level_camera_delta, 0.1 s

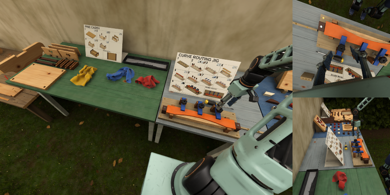R 465 566 377, 0 100 0, -96 0 -28, 71. Base. Camera 1529, 0 80 61, 100 0 0

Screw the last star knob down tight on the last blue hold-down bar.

R500453481500486500519 B500500500
